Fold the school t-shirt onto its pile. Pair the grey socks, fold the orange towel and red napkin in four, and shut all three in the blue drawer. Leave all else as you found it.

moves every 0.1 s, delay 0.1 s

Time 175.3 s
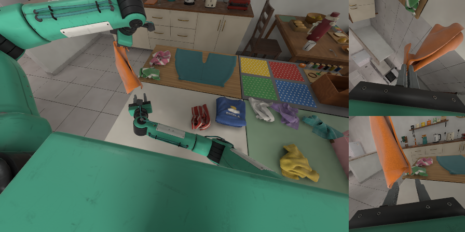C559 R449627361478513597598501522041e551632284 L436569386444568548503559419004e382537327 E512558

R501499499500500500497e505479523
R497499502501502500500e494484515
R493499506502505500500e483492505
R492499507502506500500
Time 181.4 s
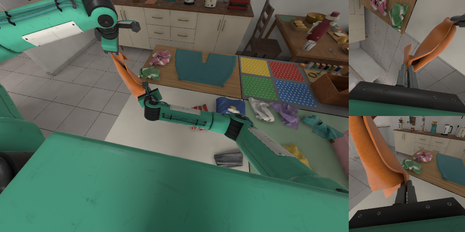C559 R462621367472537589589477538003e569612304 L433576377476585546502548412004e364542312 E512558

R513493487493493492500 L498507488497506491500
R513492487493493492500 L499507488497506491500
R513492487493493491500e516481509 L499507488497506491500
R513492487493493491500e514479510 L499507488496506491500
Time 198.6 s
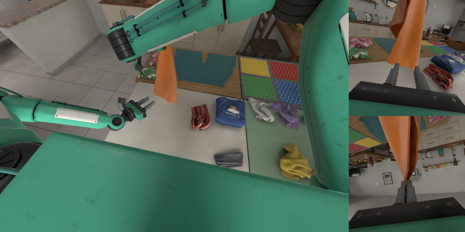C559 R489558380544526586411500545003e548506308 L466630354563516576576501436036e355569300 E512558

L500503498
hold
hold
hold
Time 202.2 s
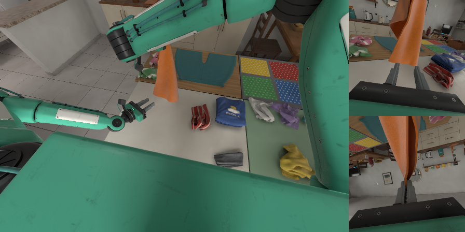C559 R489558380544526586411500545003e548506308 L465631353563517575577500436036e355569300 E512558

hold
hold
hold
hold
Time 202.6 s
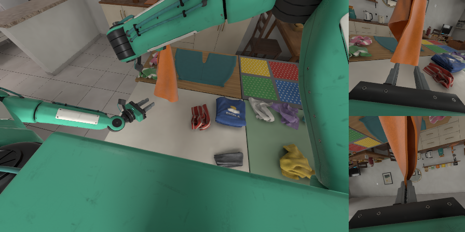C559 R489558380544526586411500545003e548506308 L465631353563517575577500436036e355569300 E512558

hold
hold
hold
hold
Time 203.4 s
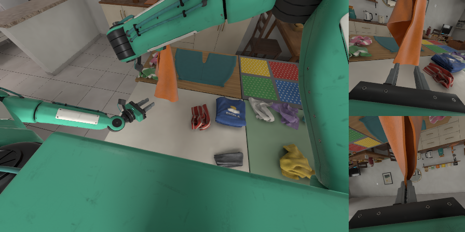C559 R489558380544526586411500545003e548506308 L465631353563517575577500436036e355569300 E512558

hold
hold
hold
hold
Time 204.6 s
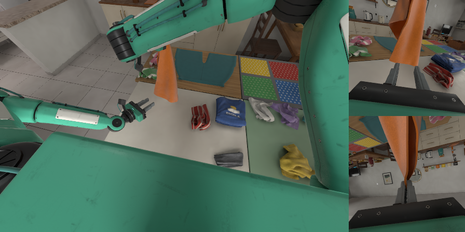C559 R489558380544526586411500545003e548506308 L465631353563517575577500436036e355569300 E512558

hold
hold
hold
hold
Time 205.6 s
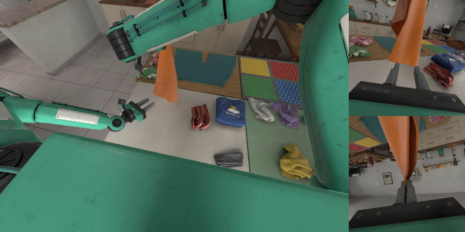C559 R489558380544526586411500545003e548506308 L465631353564517575576500435036e355569299 E512558

L494499502499507501500
L491499503499508500500
L488500504499510501500
L488500505499513501500
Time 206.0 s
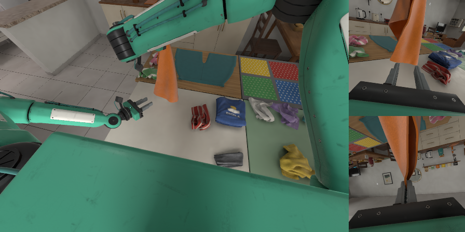C559 R489558380543526586411500545003e548506308 L462631355571518568569500428036e351566293 E512558

L488500506499513501500
L488500507499513502500
L490500507499513502500
L491501507499513502500
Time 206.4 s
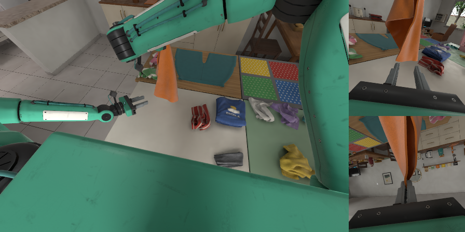C559 R489558380543526586411500545003e548506308 L457632358581521554556500417036e349563290 E512558

L494501507499513503500e503495507
L496500507500513503500e505497510
L497501507500513503500e507497514
L498501508499513503500e509497517
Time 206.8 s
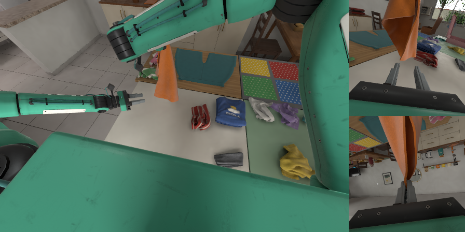C559 R489558380544526586411500545003e548506308 L453633362590525535536501407036e351560294 E512558

L498501510499513503500e510498518
L498501511500514502500e512502520
L499501511500514502500e513502521
L500501512499513502500e514503521
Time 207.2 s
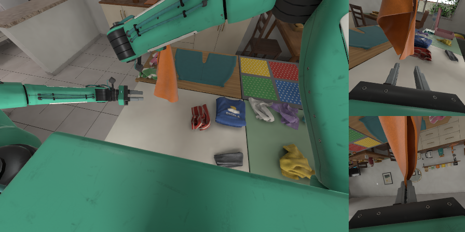C559 R489558379543526586411500545003e548506308 L451634367595528516516501401036e355560301 E512558

L502500511499511502500
L502501508500509501500
L502499506500507501500
L502499504500504501500
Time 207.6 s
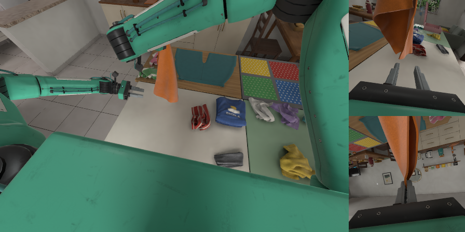C559 R489558379544526586411500545003e548506308 L451634372595531500500500400036e361560309 E512558

L502499502500502501500
hold
hold
hold
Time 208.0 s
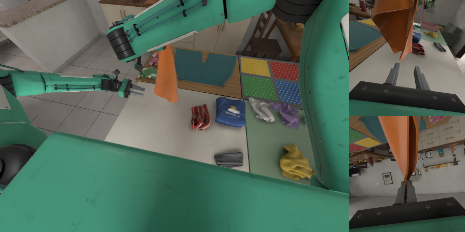C559 R489558379544526586411500545003e548506308 L452634373595531497497500400036e362560310 E512558

hold
hold
hold
hold
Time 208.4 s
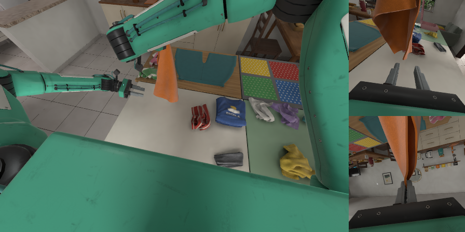C559 R489558379544526586411500545003e548506308 L452634373595532497497500400036e362560310 E512558

hold
hold
hold
hold
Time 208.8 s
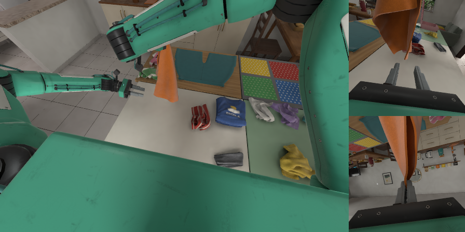C559 R489558379544526586411500545003e548506308 L452634373595531497497500400036e362560310 E512558

hold
hold
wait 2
L503499499500501500500
L505500500500502500500
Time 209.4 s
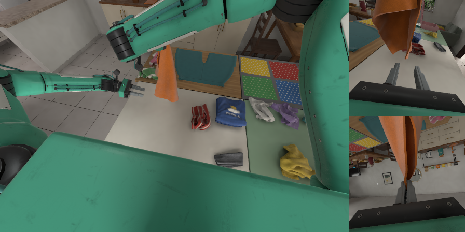C559 R489558379544526586411500545003e548506308 L452634373595531497497500400036e362560310 E512558

L508500501501504500500
L511501501501505500500
L514502500500505499500
L516502500500505499500
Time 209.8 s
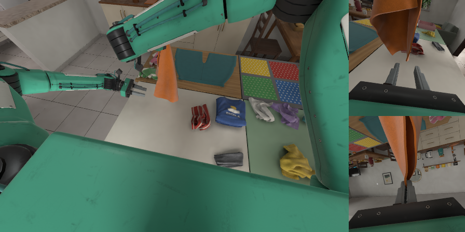C559 R489558379544526586411500545003e548506308 L455635374595531492492500400036e365561314 E512558

L517502499
L516504498500501500497
L516504496
L516503496
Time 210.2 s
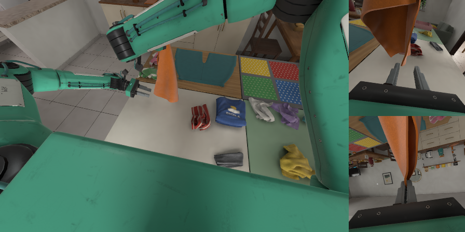C559 R489558379544526586411500545003e548506308 L463637374594530487487500401033e370564319 E512558

L515503497
L512503497500500500497
L509502497
L506501497
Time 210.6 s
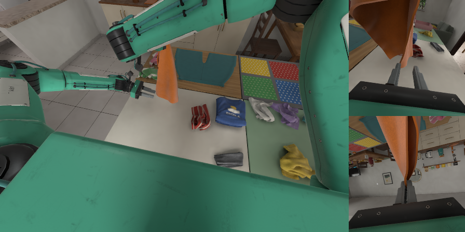C559 R489558379544526586411500545003e548506308 L468639373594530487487500401030e372565321 E512558

L503499498
hold
hold
hold
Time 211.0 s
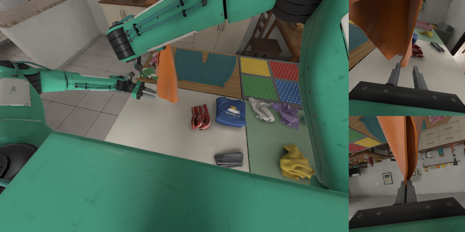C559 R489558379544526586411500545003e548506308 L469639373595530487487500401030e372565321 E512558

L501499499
hold
hold
hold
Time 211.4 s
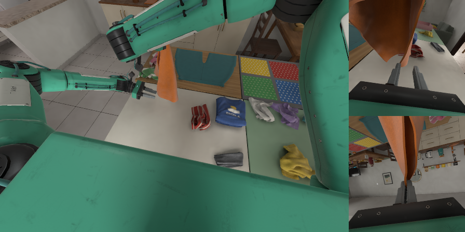C559 R489558379544526586411500545003e548506308 L469639373595530487487500401030e372565321 E512558

L501499498500500501470
hold
hold
hold
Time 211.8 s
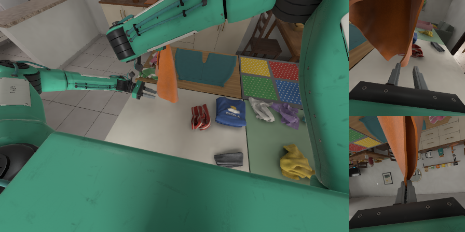C559 R489558379544526586411500545003e547506308 L469639373594531487487500401030e372565321 E512558

hold
hold
hold
hold
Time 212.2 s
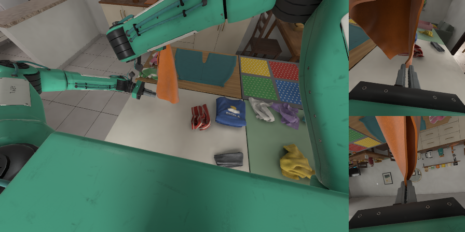C559 R489558379544526586411500545003e548506308 L469639373594531487487500401000e372565321 E512558

hold
hold
hold
hold
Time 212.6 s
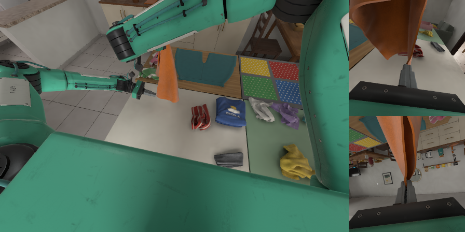C559 R489558379544526586411500545003e548506308 L469639373594531487487500401000e372565321 E512558

hold
hold
hold
hold
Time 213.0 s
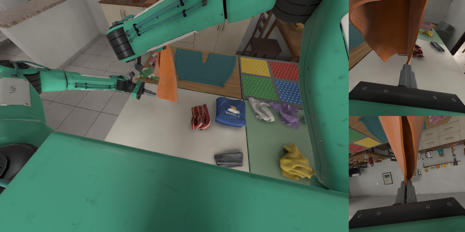C559 R489558379544526586411500545003e548506308 L469639373594531487487500401000e372565321 E512558

hold
hold
hold
hold
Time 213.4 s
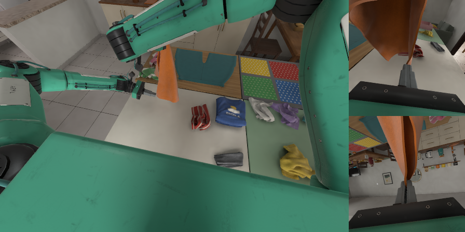C559 R489558379544526586411500545003e548506308 L469639373594531487487500401000e372565321 E512558

hold
hold
hold
hold
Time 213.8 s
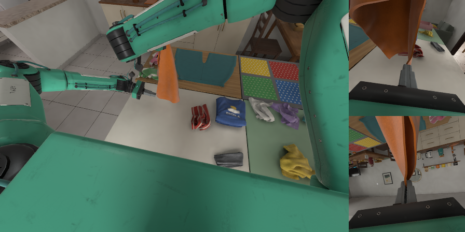C559 R489558379544526586411500545003e548506308 L469639373594531487487500401000e372565321 E512558

L499498499501500500510
L496497500501500500516
L493496500
L492496500500501500510
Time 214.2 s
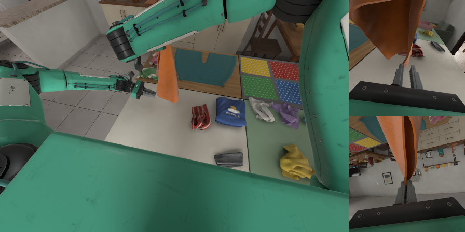C559 R489558379544526586411500545003e547506308 L468639373594531488487501401016e371564320 E512558

L491496500
L491496501500500500511e499497499
L491496501e499497499
L492496500500500500505e499498499
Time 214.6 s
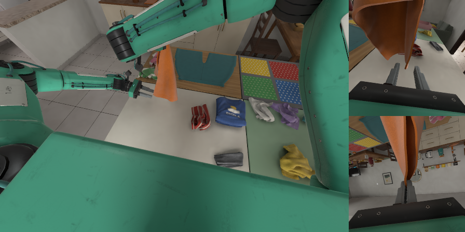C559 R489558379544526586411500545003e548506308 L464638373594531487486500401037e371564319 E512558

L493497500e499499499
L495497500e500500500
L498497499
hold
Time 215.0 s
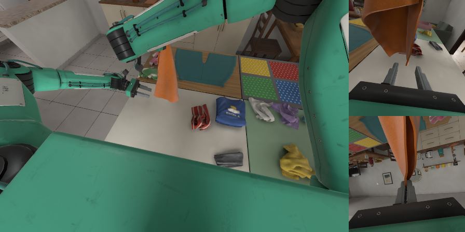C559 R489558379544526586411500545003e548506308 L461637374594531487486500401042e369563318 E512558

hold
hold
hold
hold
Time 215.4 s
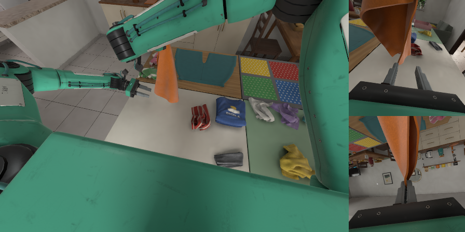C559 R489558379544526586411500545003e548506308 L461637374594531487486500401042e369563318 E512558

hold
hold
hold
hold
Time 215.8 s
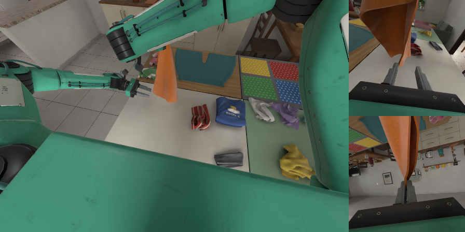C559 R489558379544526586411500545003e548506308 L461637374594531487486500401042e369563318 E512558

hold
hold
hold
hold
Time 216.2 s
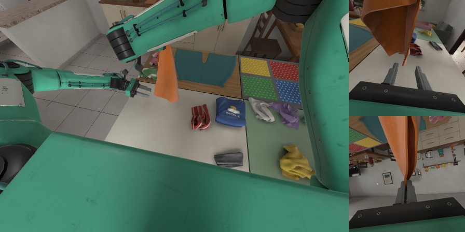C559 R489558379544526586411500545003e548506308 L461637374594531487486500401042e369563318 E512558

hold
hold
hold
hold
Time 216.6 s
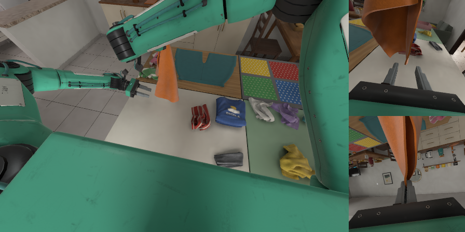C559 R489558379544526586411500545003e548506308 L461637374594531487486500401042e369563318 E512558

hold
hold
hold
hold
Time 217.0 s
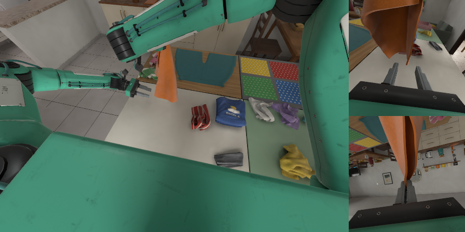C559 R489558379544526586411500545003e548506308 L461637374594531487486500401042e369563318 E512558

hold
hold
hold
hold
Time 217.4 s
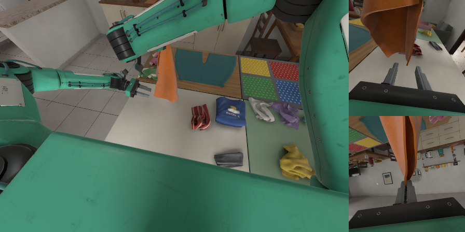C559 R489558379544526586411500545003e548506308 L461637374594531487486500401042e369563318 E512558

hold
hold
hold
hold
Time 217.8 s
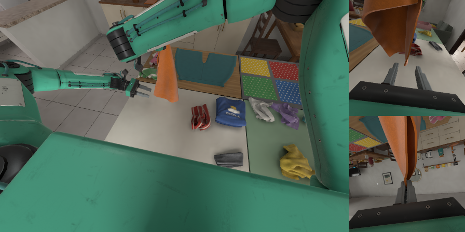C559 R489558379544526586411500545003e548506308 L461637374594531487486500401042e369563318 E512558

hold
hold
hold
hold
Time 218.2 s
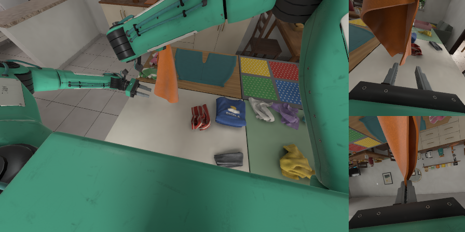C559 R489558379544526586411500545003e548506308 L461637374594531487486500401042e369563318 E512558

hold
hold
hold
hold
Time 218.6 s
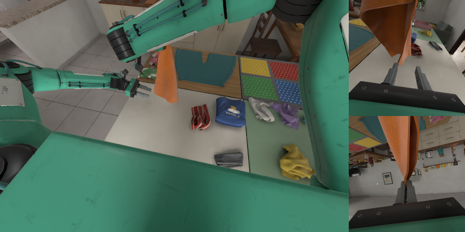C559 R489558379544526586411500545003e548506308 L461637374594531487486500401042e369563318 E512558

hold
hold
hold
hold
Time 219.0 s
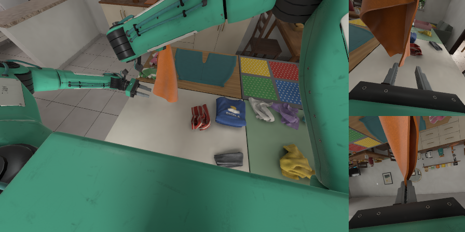C559 R489558379544526586411500545003e548506308 L461637374594531487486500401042e369563318 E512558

hold
hold
hold
hold
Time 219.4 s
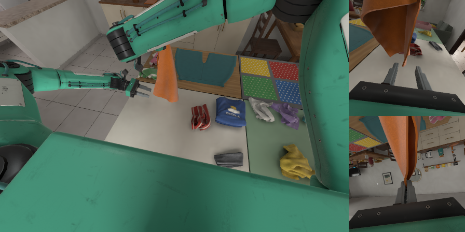C559 R489558379544526586411500545003e548506308 L461637374594531487486500401042e369563318 E512558

hold
hold
hold
hold
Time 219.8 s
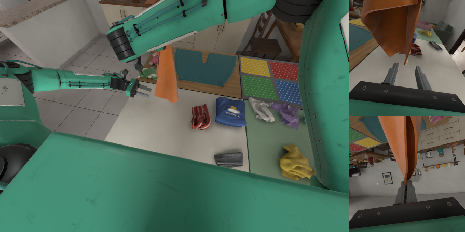C559 R489558379544526586411500545003e548506308 L461637374594531487486500401042e369563318 E512558

hold
hold
hold
hold
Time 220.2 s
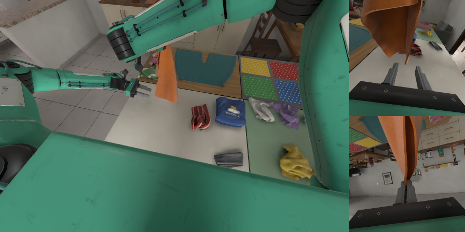C559 R489558379544526586411500545003e548506308 L461637374594531487486500401042e369563318 E512558

hold
hold
hold
hold
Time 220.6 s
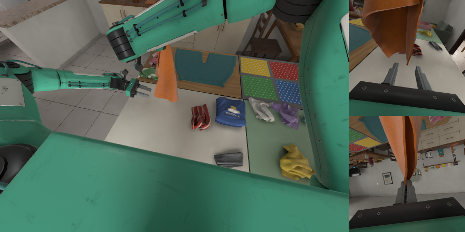C559 R489558379544526586411500545003e548506308 L461637374594531487486500401042e369563318 E512558

hold
hold
hold
hold
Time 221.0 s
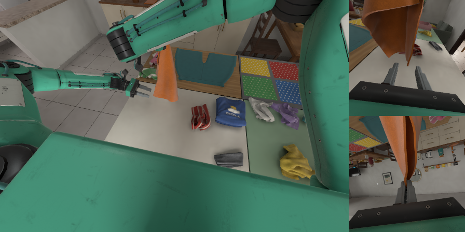C559 R489558379544526586411500545003e548506308 L461637374594531487486500401042e369563318 E512558

hold
hold
hold
hold
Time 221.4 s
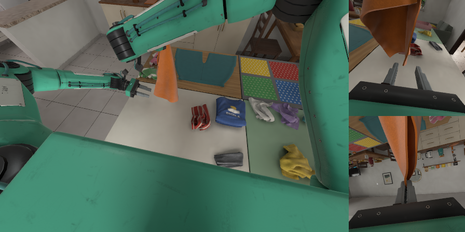C559 R489558379544526586411500545003e548506308 L461637374594531487486500401042e369563318 E512558

hold
hold
hold
hold
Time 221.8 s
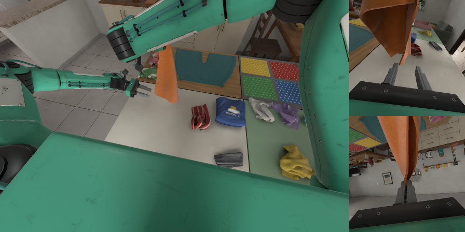C559 R489558379544526586411500545003e548506308 L461637374594531487486500401042e369563318 E512558

hold
hold
hold
hold
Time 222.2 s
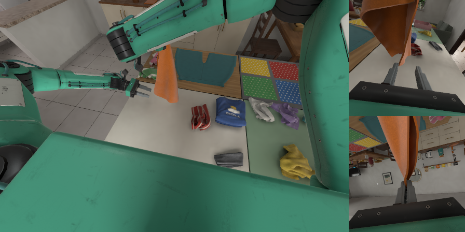C559 R489558379544526586411500545003e548506308 L461637374594531487486500401042e369563318 E512558

hold
hold
hold
hold
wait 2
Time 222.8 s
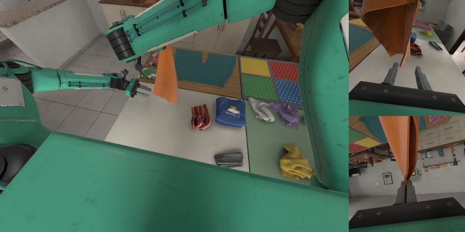C559 R489558379544526586411500545003e548506308 L461637374594531487486500401042e369563318 E512558

hold
hold
hold
hold
